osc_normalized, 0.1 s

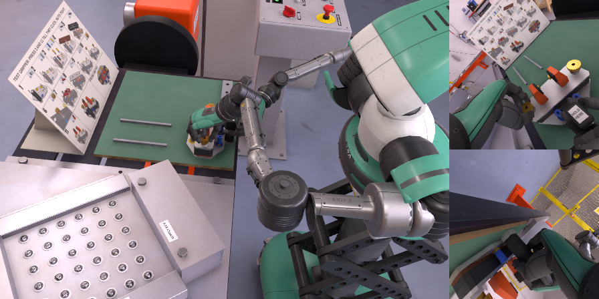R 402 -251 78, 98 15 -15, -20 90 -40, 6, tips 25 30 123, 16 55 125, 6 46 61, -10 43 56, -22 42 51. L 472 -197 91, 0 1 -100, -94 35 0, 15, tips 21 -31 124, 24 -62 127, 5 -59 124, -10 -40 61, -21 -40 55. Base. Camera 556 648 951, -12 -68 -73, -99 9 7

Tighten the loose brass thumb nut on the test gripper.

[0.000, 0.000, 0.000, 0.000, 0.000, 0.000, 1.00, 0.000, 0.000, 0.000, 0.000, 0.000, 0.000, 0.000, 0.000, 0.000, 0.000, 0.000, 0.000, 0.000, 0.000, 0.000, 0.000, 0.000, 0.000, -0.002, -0.008, -0.106, 0.99, -0.003, -0.006, -0.003, -0.002, 0.007, -0.003, 0.000, 0.000, 0.000, 0.000, -0.001, -0.006, -0.002, -0.001, -0.009, 0.000, 0.000, 0.000]
